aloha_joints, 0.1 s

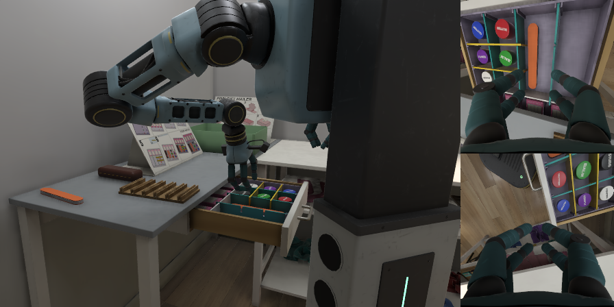R joints 51 60 -60 134 74 -100 35, 342 -194 219, -1 0 -100, 84 54 -1, 13, tips 18 -15 131, 19 15 131, -19 15 131, -19 -15 131. L joints 47 53 -84 134 46 -69 41, 317 79 119, 15 -29 -94, -74 60 -30, 40, tips 19 28 131, 19 -28 131, -19 -28 131, -19 28 131. Torso joints 698. Base. Camera -451 392 384, 92 -32 -21, -32 -95 2
[0.822, 0.927, -1.459, 2.339, 0.805, -1.206, 0.717, 0.35, 0.019, 0.028, 0.131, 0.019, -0.028, 0.131, -0.019, -0.028, 0.131, -0.019, 0.028, 0.131, 0.898, 1.053, -1.042, 2.345, 1.295, -1.737, 0.614, 0.12, 0.018, -0.015, 0.131, 0.019, 0.015, 0.131, -0.019, 0.015, 0.131, -0.019, -0.015, 0.131, 0.698, 0.000, 0.000, 0.000]

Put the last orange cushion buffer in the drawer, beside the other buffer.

[0.857, 1.181, -1.411, 2.365, 0.990, -1.140, 0.491, 0.36, 0.019, 0.028, 0.131, 0.019, -0.028, 0.131, -0.019, -0.028, 0.131, -0.019, 0.028, 0.131, 0.898, 1.052, -1.042, 2.345, 1.294, -1.738, 0.614, 0.12, 0.018, -0.015, 0.131, 0.019, 0.015, 0.131, -0.019, 0.015, 0.131, -0.019, -0.015, 0.131, 0.698, 0.000, 0.000, 0.000]
